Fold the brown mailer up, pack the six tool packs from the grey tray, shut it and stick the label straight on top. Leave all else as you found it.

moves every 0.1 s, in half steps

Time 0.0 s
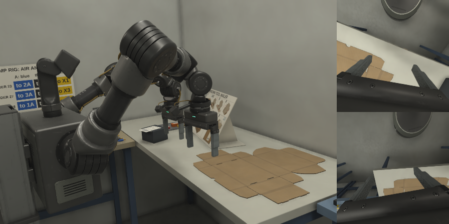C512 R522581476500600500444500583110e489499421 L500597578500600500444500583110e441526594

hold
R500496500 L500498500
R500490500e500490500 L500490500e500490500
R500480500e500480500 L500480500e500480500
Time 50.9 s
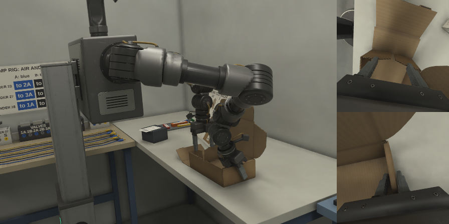C512 R566629529542589518547496412024e563530471 L534615581500600500588500547078e505518626

hold
hold
hold
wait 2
R499508506497504503508
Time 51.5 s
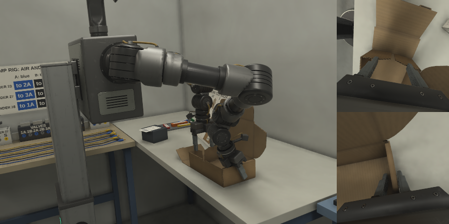C512 R566629529542589518547495412026e563530472 L534615581500600500588500547078e505518626

R497502505495506509500
R499500506495506507500
hold
hold
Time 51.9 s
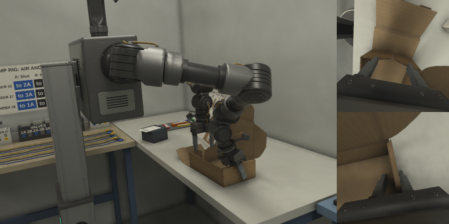C512 R565629530538592514545495411034e564530475 L534615581500600500588500547078e505518626

R503500500
hold
hold
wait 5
R501504502
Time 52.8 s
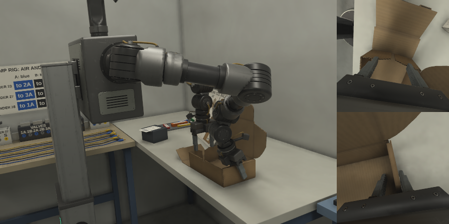C512 R565629530538591514545495411034e564529475 L534615581500600500588500547078e505518626

hold
hold
hold
R506504495506498498490 L495510497
R511504488510498497480 L493494498500502500460
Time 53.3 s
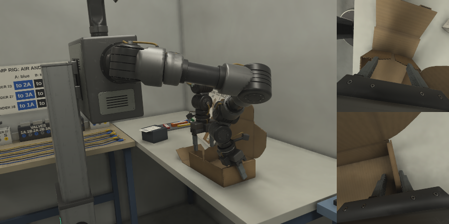C512 R565630530539591515545496411033e563530473 L534615581500600500588500547079e505518626

R511502488509500495500 L493466504499502498460e496470517
R505504493508500494489 L490438516499506496460
R500508497 L475452549498514491460
R500510500501500494500 L461484579497522487460
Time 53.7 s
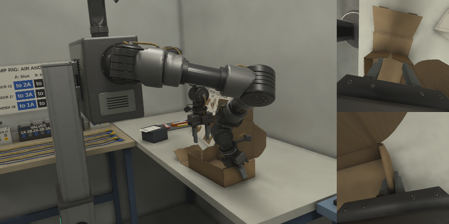C512 R567629528540589520545500411010e564530468 L531607585503600499591498542047e502511633

L456506591498530481460
L462514586499536477468
L475516564505544475500e438506576
L487518547510550471500e446510560
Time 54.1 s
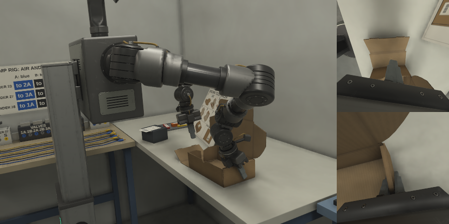C512 R566629529541589520546499411010e563530467 L523608602518598497597483518000e488511653

L495518538512554467500e442518555
L496522539512556467500
L495522541512556467500
L493522539512554467500
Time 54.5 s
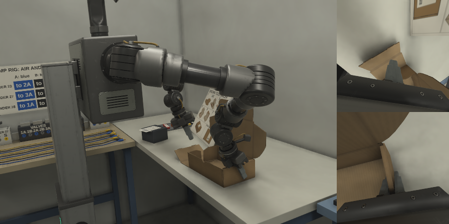C512 R566629529541589520546499411010e563530468 L522612610539592494589461477000e473517665

L492522535512556467500
L494522536512556467500
L495520535512556464500e397538538
L495522532511554466500
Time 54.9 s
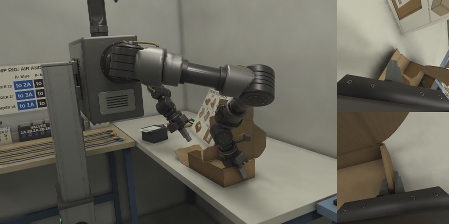C512 R566629529541589520546499411010e563530468 L520617618554582483562447442000e452526675

L498538520510544471500
L502554509506532479500
L506560495501518489500
L508554488
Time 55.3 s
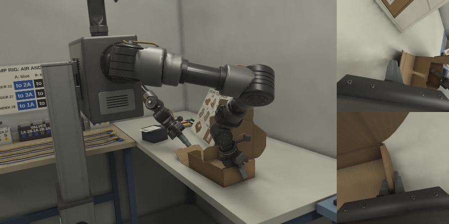C512 R566629529541589520546499411010e563530468 L520627620561575473538443427000e445534675

L507534489
hold
hold
hold
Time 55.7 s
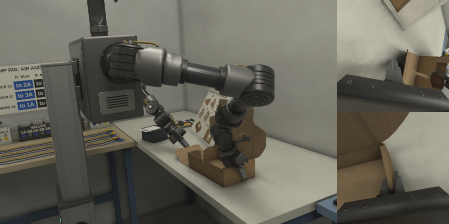C512 R566629529541589520546499411010e563530468 L520631619561574472537442427000e446537674

L503498472501498502500
L507496445501496502500e531512485
L513496440500496500500e536516481
L519500456e532514482
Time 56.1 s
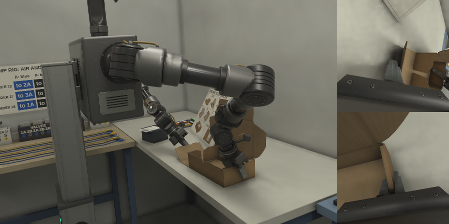C512 R566629529541589520546499411010e563530468 L522630610562574474539443428000e451539672

L517498468e527508486
L516492472
L514476476
L513460479
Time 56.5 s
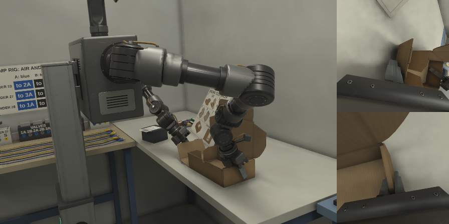C512 R566629529541589520546499411010e563530468 L525627604562574474539443428000e455540669

L515450475
L520448465
L526452456
L529458450500500500540e552478478
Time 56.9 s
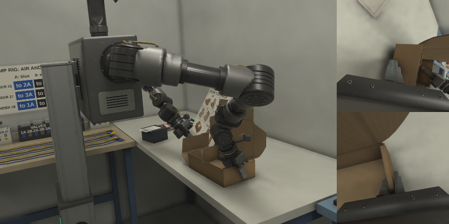C512 R566629529541589520545499411010e563530468 L529616597562574474539443428000e461535669

L526472456500500500540e549482478
L519484466500500500540
L512496483500500500540
L505498493500502500538
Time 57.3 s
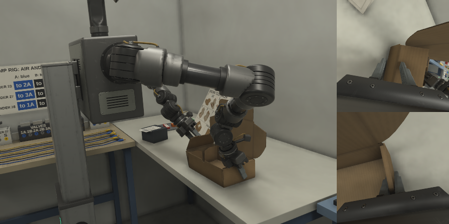C512 R566629529541589520545499411010e563530468 L532613591562574474539443428046e468532665

hold
L502500499500500500500
hold
hold
hold
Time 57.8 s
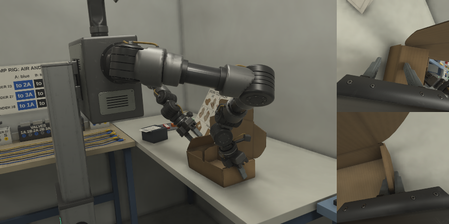C512 R566629529541589520545499411010e563530468 L532613591562574474539443428062e469532665

L501500502
L502502499
L508514488
L515522475501500502500
L522516464508500506500
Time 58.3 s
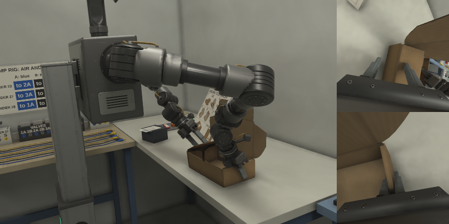C512 R566629529541589520545499411010e563530468 L534615588562575475539443428063e471534663

L524504457516500510495
L526500456523500512500
L526502456527500514490
L519514469530500517500
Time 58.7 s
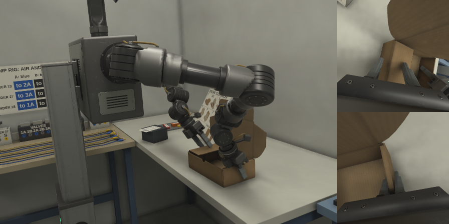C512 R566629529541589520545499411010e563530468 L539615579555582487543458420052e488530649

L510526484529502520492e576474404
L500534497529502523500e560484412
L497544500526502525492e546498418
L493552504526502525500
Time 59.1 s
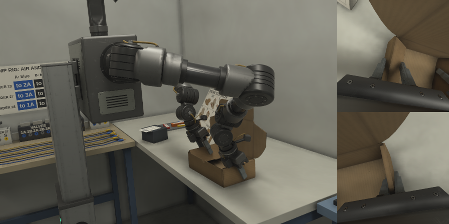C512 R566629528541589520545499411010e563530468 L538622579541591503547482413038e500526632

L491552502525502524491
L490546503521500522500
L491538505517500517483
L489530515512500511500
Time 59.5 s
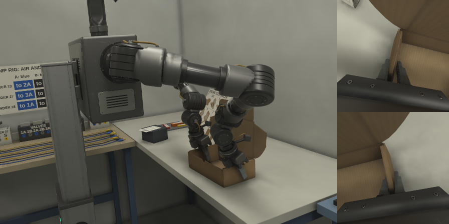C512 R566629528541589520545499411010e563530468 L537628580529594516547500412021e505529619

L489522512505500506490
L493516511503498503491
hold
hold
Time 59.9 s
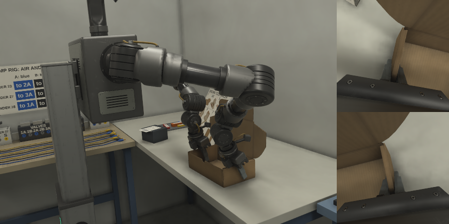C512 R566629528541589520546499411010e563530468 L536630581528595517547501412010e505530619

L498508504504500502500
L499506506508500494500
L504506507513500484500
L506504508516500479500
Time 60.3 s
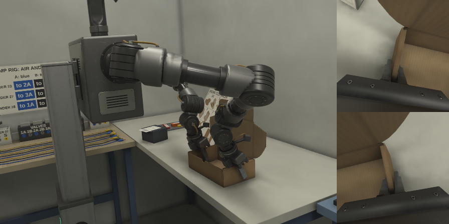C512 R566629528541589520546499411010e563530468 L536630582535592520547502412010e505531618

L506504508516500479500
L504512507513500484500
R503512500 L502520506510500490500
hold
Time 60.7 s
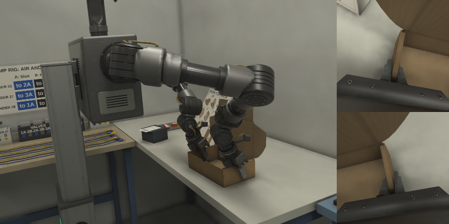C512 R566629528541589520546499411010e563530468 L537629582540589523547502412010e506531616

hold
hold
hold
L498526504
L498532504
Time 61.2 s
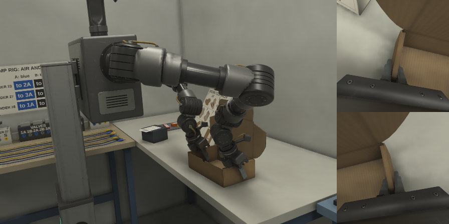C512 R566629528541589520546499411010e563530468 L537629582540589523547502412010e506531616

L498534504
hold
hold
hold
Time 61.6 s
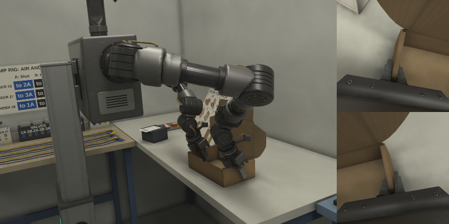C512 R566629528541589520546499411010e563530468 L537630582539589523547502412010e505531616

hold
hold
R501506502500500497497 L500516503505500493496
R501502502500500500500 L501502502502500499500
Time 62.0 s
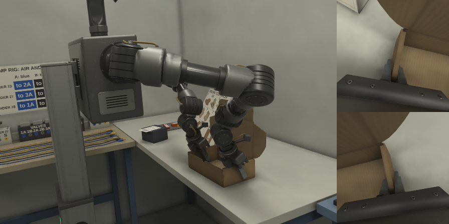C512 R566629528540589520546499411009e563530468 L537630582538590522548501412010e505531617

R503494500500500500497 L501492502
R501482502500500500497 L500480503503502497504
R487462503499502498497 L485460504
R471444508499502498497e508464532 L471444508e508452506
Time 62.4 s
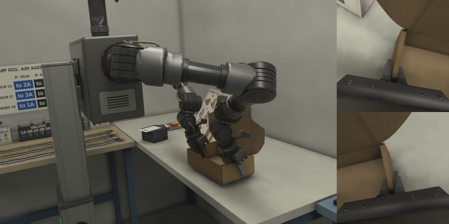C512 R565625529540589520546500411009e564528468 L536626582539590522547501412009e506529618

R451434517499502498497e507456556 L453434515e516428500
R435432522498502501497e505452581 L438430522e513408494
R423434527498502501500e496448609 L425432525e513406487
R416438527e483428640 L421438526501502502500e510408474
